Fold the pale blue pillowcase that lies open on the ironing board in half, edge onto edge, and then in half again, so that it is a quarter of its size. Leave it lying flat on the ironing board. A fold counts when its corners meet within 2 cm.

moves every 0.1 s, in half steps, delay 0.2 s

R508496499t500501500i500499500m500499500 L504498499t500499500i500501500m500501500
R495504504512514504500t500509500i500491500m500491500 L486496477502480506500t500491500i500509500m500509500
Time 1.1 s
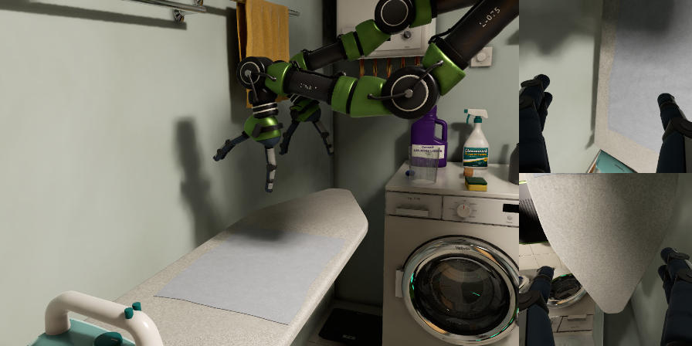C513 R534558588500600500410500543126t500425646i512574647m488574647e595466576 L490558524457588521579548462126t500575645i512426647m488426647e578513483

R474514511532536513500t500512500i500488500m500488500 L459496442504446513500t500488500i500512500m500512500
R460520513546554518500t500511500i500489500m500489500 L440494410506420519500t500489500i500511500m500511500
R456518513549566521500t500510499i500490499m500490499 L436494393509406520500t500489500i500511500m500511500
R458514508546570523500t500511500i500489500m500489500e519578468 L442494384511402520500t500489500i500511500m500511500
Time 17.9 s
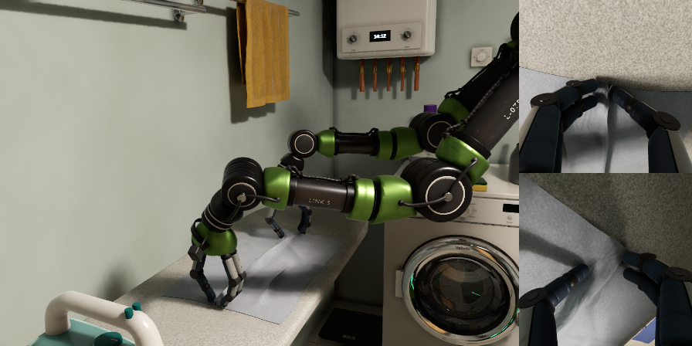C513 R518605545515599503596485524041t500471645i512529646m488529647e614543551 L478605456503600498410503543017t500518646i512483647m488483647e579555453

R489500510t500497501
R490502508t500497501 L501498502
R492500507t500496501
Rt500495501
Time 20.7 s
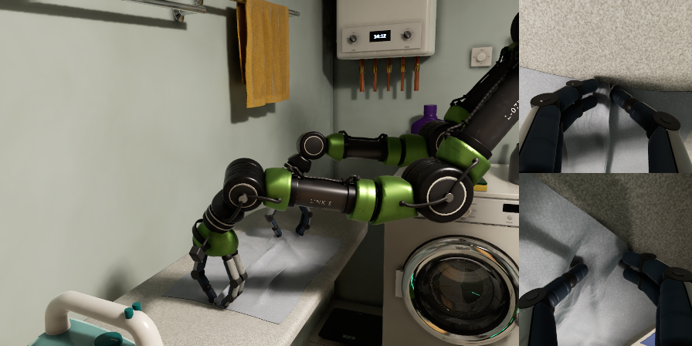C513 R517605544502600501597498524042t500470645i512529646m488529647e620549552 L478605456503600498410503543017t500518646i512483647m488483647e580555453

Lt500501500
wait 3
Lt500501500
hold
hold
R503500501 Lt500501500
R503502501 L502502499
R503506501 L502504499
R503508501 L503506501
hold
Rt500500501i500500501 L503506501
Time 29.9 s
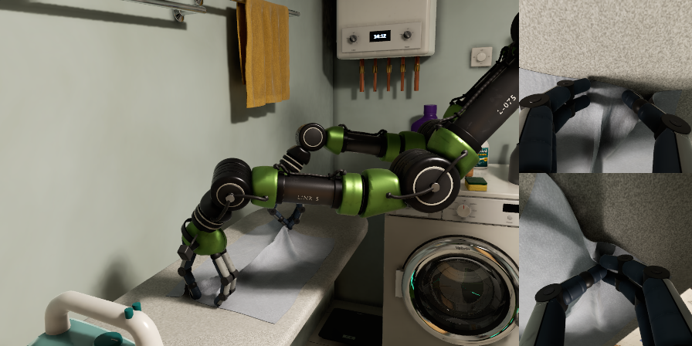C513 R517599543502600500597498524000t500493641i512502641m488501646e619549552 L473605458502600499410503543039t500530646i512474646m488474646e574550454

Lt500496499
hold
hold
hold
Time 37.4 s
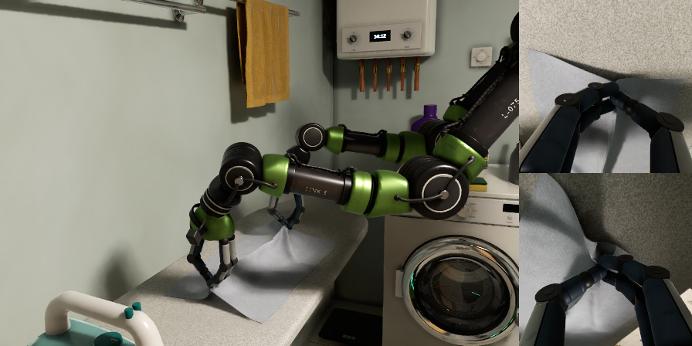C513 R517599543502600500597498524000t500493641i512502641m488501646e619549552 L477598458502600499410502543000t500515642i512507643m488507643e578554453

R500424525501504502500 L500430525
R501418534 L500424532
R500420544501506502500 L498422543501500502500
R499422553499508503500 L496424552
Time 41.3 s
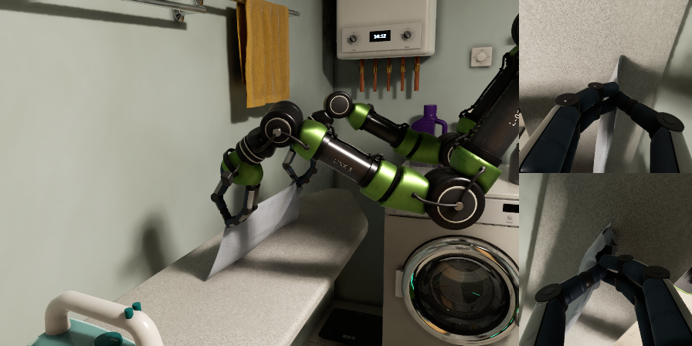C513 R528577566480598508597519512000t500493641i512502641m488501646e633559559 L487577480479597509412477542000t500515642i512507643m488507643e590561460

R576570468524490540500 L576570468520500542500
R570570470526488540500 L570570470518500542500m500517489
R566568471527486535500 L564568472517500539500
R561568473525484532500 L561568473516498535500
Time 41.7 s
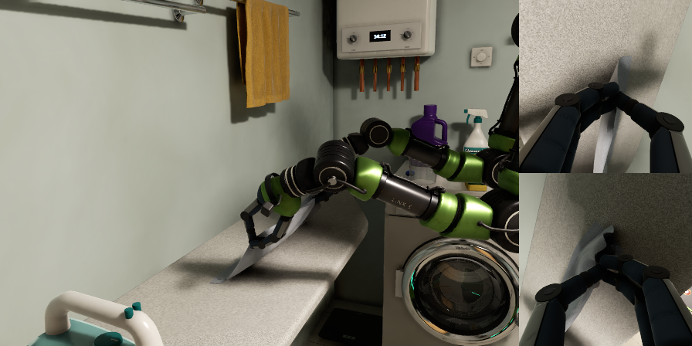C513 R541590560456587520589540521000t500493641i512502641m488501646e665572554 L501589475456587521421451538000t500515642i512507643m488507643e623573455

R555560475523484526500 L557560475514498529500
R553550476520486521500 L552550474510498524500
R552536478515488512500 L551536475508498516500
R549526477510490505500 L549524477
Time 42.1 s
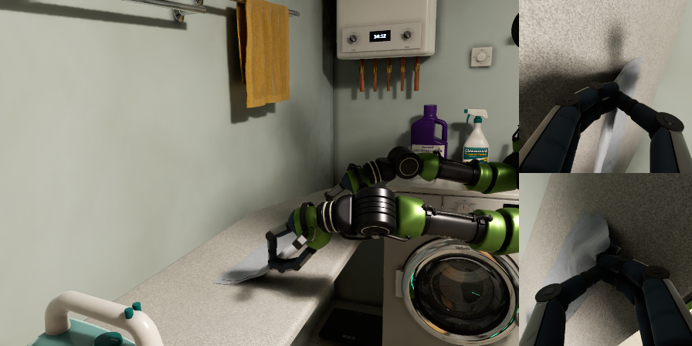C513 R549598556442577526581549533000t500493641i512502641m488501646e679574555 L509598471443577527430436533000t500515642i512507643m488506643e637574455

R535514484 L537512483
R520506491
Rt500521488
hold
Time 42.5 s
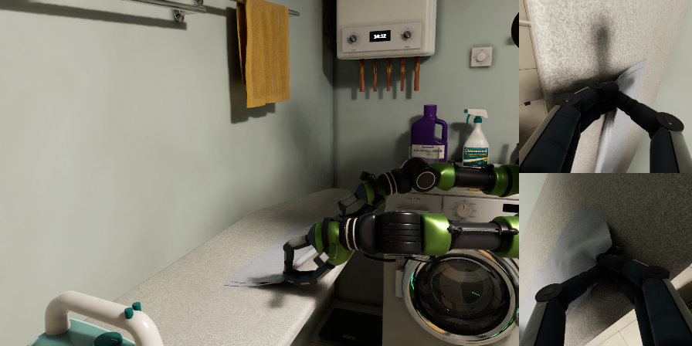C513 R556603553438573528577550540000t500493641i512502641m488501646e690574556 L516602467438573529434432531000t500515642i512507643m488506643e647573456

hold
Ri500489494
hold
Rt500521487
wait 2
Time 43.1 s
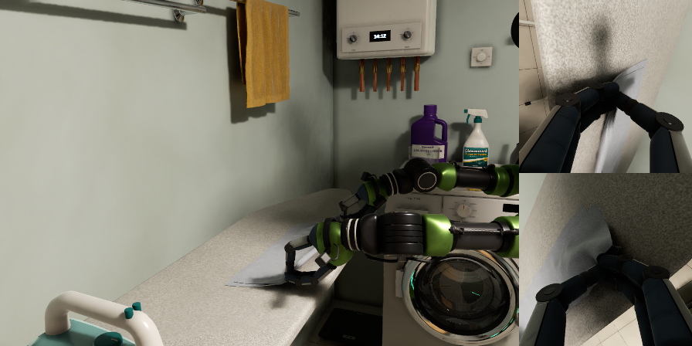C513 R556603553438574528577550540000t500494641i512502642m488501646e690574556 L516602467438573529434432531000t500514641i512507643m488506643e648573456

Lt500482492i500509493m500510493
Lt500493499i500492500m500492500
Lt500502503i500482502m500479503
Lt500506504i500479503m500479503
Lt500508505i500481504m500480503
Lt500504502i500489502m500491501
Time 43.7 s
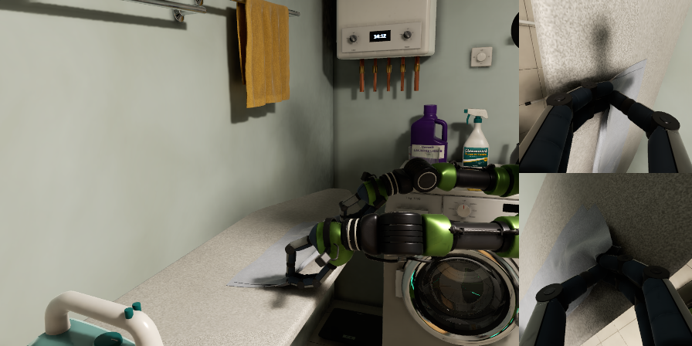C513 R556603553438574528577550540000t500494641i512502642m488501646e690574556 L516602467438573529434432531000t500513643i512497644m488494645e648573456

Rm500474484 Li500496501m500497501
L504496499m500501500
L513476496497500497500
L523450492495500491500
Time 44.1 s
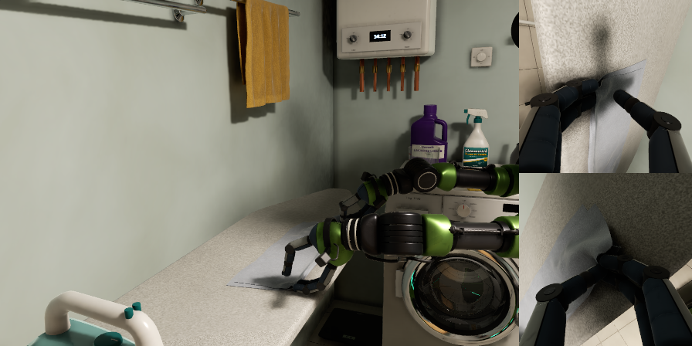C513 R556603553438574528577550540000t500494641i512502642m488501646e690574556 L516602467438573529434432531019t500519646i512483647m488482647e648573456

L501440504491502480500
Ri500488494 L468444519485502469500
L438460534482500460500
L420474539478498455500
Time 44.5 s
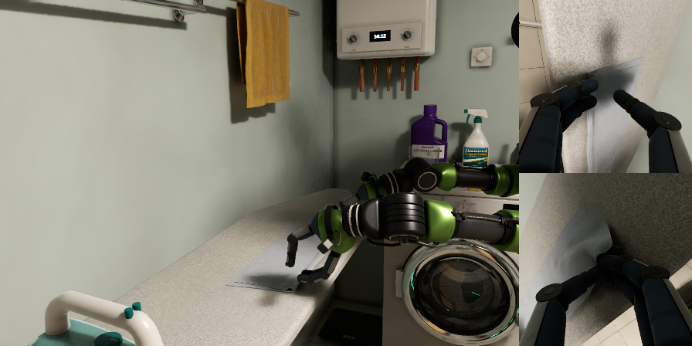C513 R556603553438573528577550540000t500494641i512502642m488501646e690574556 L517596467443578527430437534019t500518646i512483647m488482647e648573456

Rt500522487 L419488540478496453500
L422496539478498455500
L430504536479498456500
L438508534482498458500
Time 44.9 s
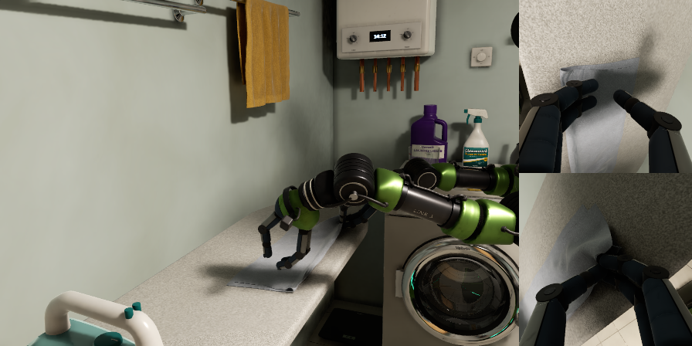C513 R556603553438574528577550540000t500494641i512502642m488501646e690574556 L505593473464592517417461540019t500519646i512483647m488482647e626573455

L443514532483498461500
L448520528484500465500
L454530526485500469500
L461536522487500473500
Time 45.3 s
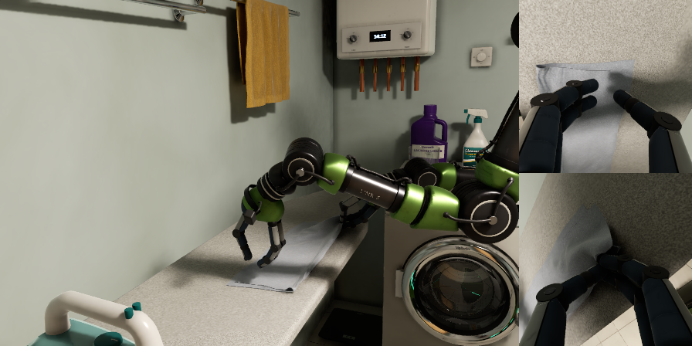C513 R556603553438574528577550540000t500494641i512502642m488501647e690574556 L495595478487599506410485542019t500519646i512483647m488482647e603568458

L473528515492500482500
hold
hold
hold
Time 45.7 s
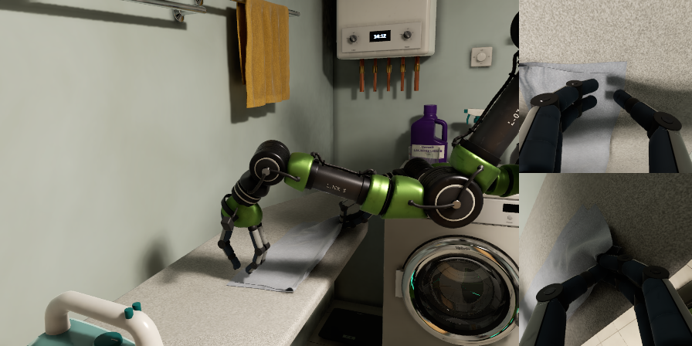C513 R556603553438574528577550540000t500494641i512502642m488501647e690574556 L489601482501600500409501542019t500519646i512483647m488482647e589561462

hold
hold
L504502501
L509510497
L515518493
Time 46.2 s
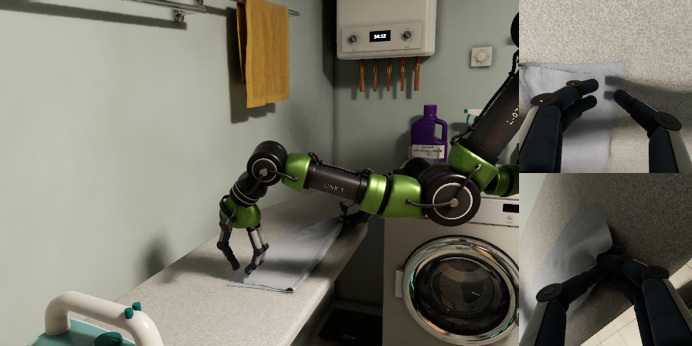C513 R556603553438574528577550540000t500494641i512502642m488501647e690574556 L489601482502600499409502542019t500519646i512483647m488482647e588560462

L515522493
L511520494
L505512496
L501506496
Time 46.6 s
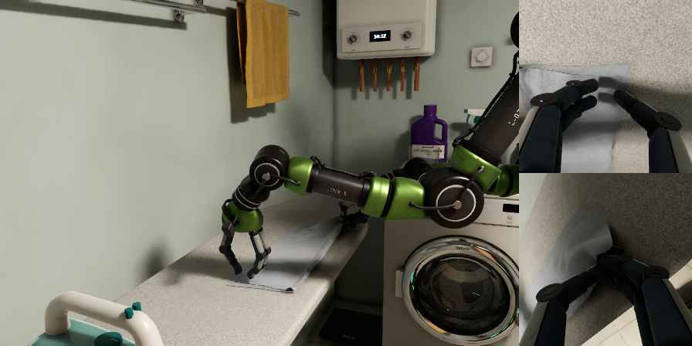C513 R556603553438574528577550540000t500494641i512502642m488501647e690574556 L490603481502600500409502542019t500519646i512483647m488482647e590561462

L496500493
L493498492
L490498489
L488498489
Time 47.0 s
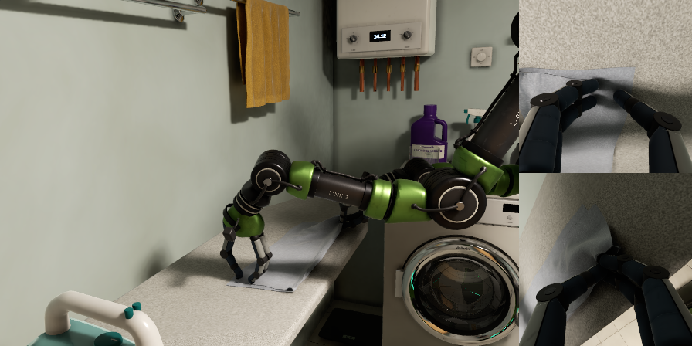C513 R556603553438574528577550540000t500494641i512502642m488501647e690574556 L490605480502600499409502542019t500518646i512483647m488482647e590562461

L487498487
L488498489
L491498492
L497498497
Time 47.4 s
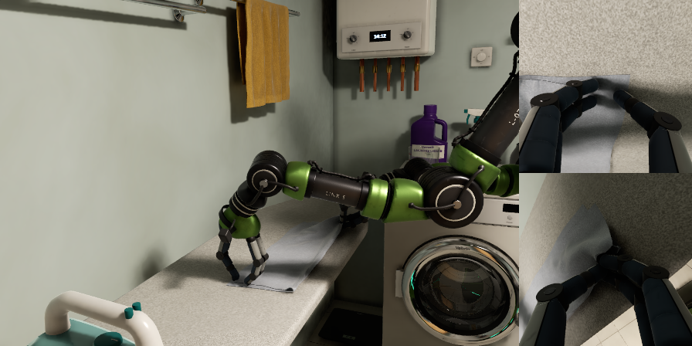C513 R556603553438574528577550540000t500494641i512502642m488501647e690574556 L488605478502600499409502542019t500518646i512483647m488482647e588561461

hold
hold
L508494506
L516492511
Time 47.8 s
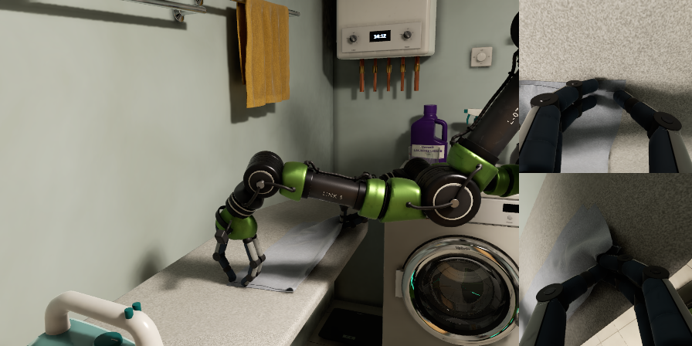C513 R556603553438574528577550540000t500494641i512502642m488501647e690574556 L487605477502600499409502542019t500518646i512483647m488482647e587560461

L523494518
L528498520
L520502516
L513506508
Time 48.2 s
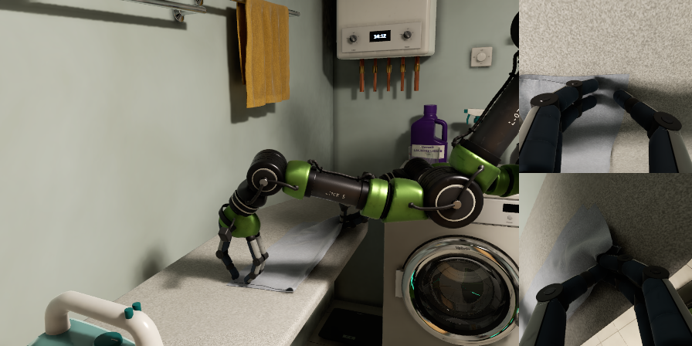C513 R556603553438574528577550540000t500494641i512502642m488501647e690574556 L490605479501600500409501542019t500518646i512483647m488482647e590561461

hold
hold
hold
hold
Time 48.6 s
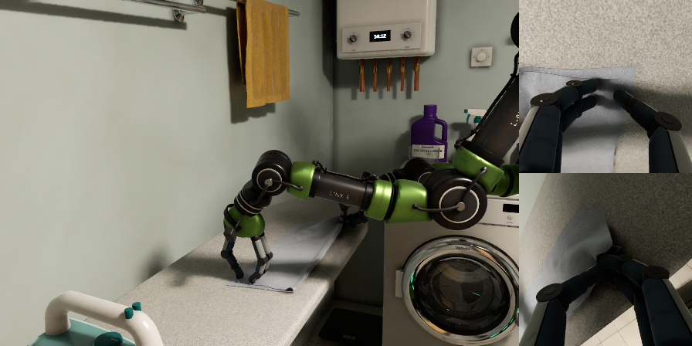C513 R556603553438574528577550540000t500494641i512502642m488501647e690574556 L491605480501600500409501542018t500518646i512483647m488482647e591562461

Lt500499500
hold
L503502501
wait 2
L502500499
L499500496
L496502493
L493500492
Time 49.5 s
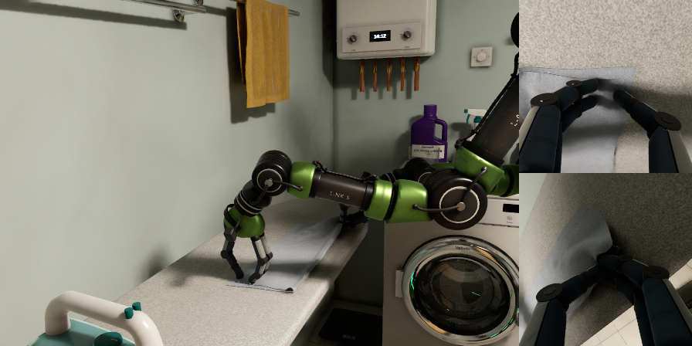C513 R556603553438574528577550540000t500494641i512502642m488501647e690574556 L491605481501600500409501542018t500518646i512483647m488482647e591562461

L490500491
L488500489t500501500
L487500487
L487500487t500502500
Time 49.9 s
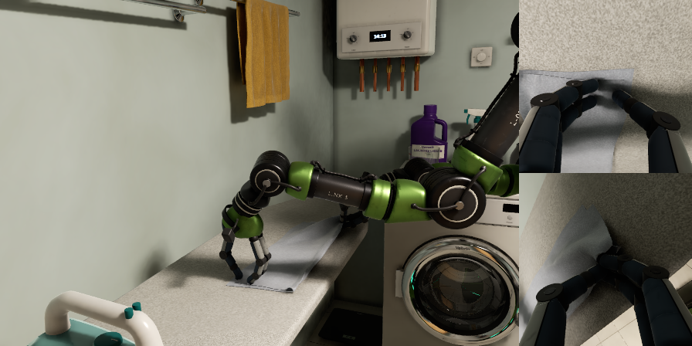C513 R556603553438574528577550540000t500494641i512502642m488501647e690574556 L490606480501600500409501542017t500517645i512483647m488482647e590561461

L488500489
hold
Lt500502501
hold
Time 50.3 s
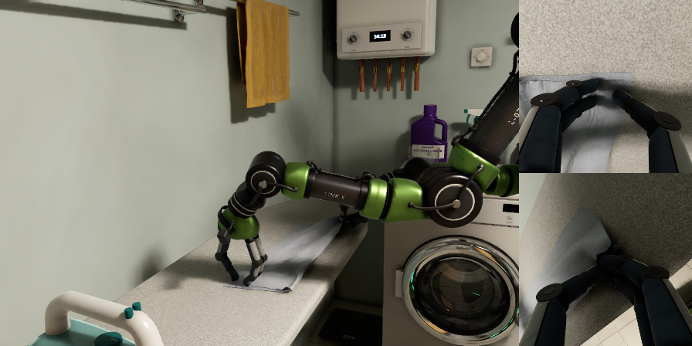C513 R556603553438574528577550540000t500494641i512502642m488501647e690574556 L488606478502600500409502542017t500517645i512483647m488482647e588560461

L499500498
Lt500502501
Lt500503501
L504482505499504503500
L512450517499512503500
L524420538501522502500
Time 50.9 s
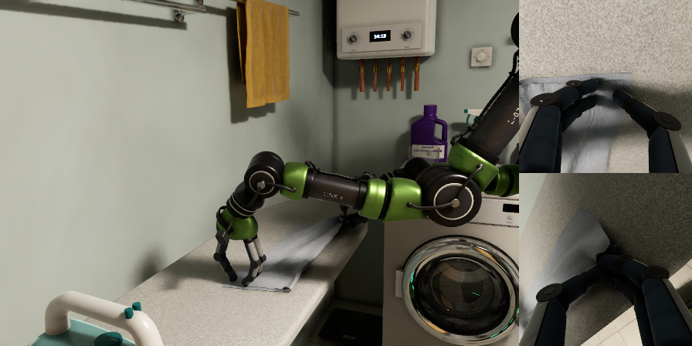C513 R556603553438574528577550540000t500494641i512502642m488501647e690574556 L487606478502600500409502542017t500517645i512483647m488482647e588560461

L538402563501530502500t500499500
R504498501 L547410583501538502500
L553434596500542500500
L553462602500546500500
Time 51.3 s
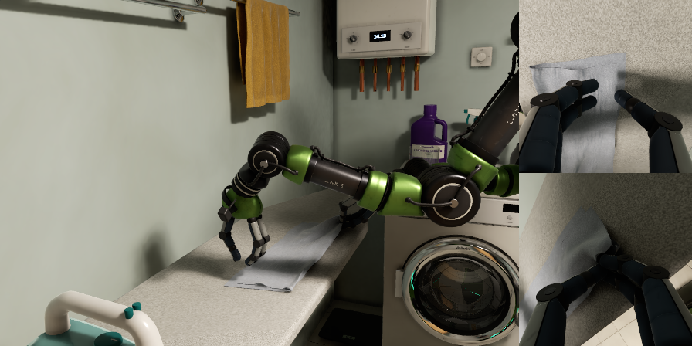C513 R556603553438574528577550540000t500494641i512502642m488501647e690574556 L491594484500600499415500553019t500519646i512483647m488482647e588560462

L552482605499548498500
L553492607499548498500
L554496609499548498500
L556498610500548500500
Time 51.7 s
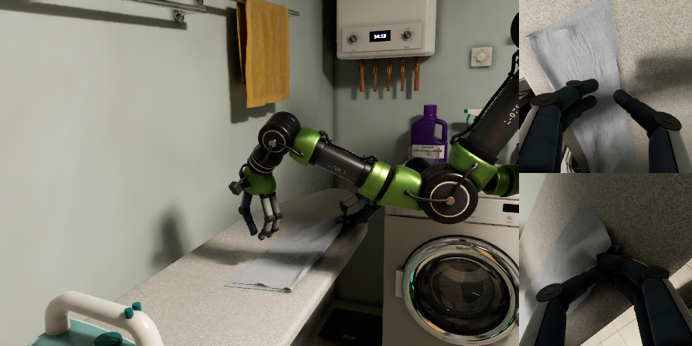C513 R556603553438574528577550540000t500494641i512502642m488501647e690574556 L500588502500600499434501575019t500519646i512483647m488482647e590561468

L557500612500548500500
L557502612499548498500
L557502612499546498500
L554502610499544498500
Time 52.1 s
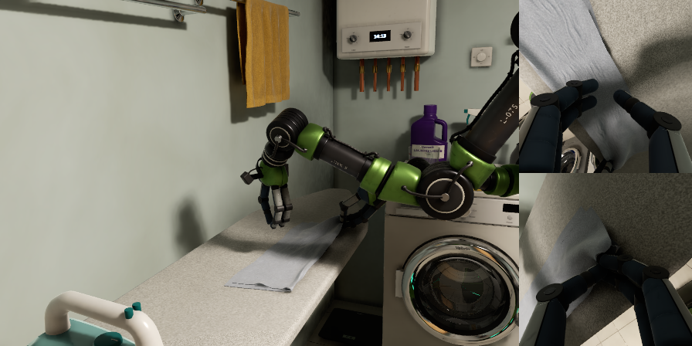C513 R556603553438574528577550540000t500494641i512502642m488501647e690574556 L508588518500600498453502588019t500519646i512483647m488482647e592561472

L554502609500544500500
L552502605502542499500
L551504601502540499500
L550506597499538498500
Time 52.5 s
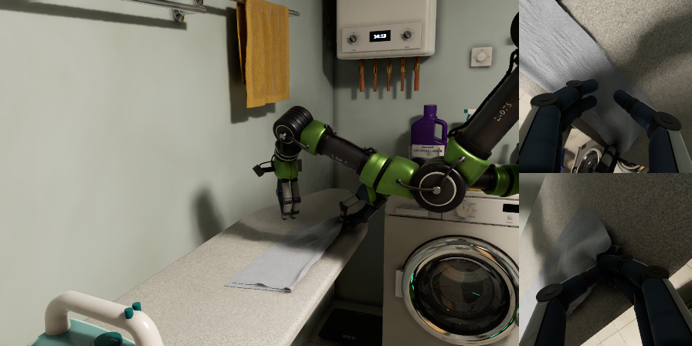C513 R556603553438574528577550540000t500494641i512502642m488501647e690574556 L516588536500600497477503597019t500519646i512483647m488482647e592559479

L546506594500536500500
L543504591500532500500
L543506585500530500500
L539504580500528500500
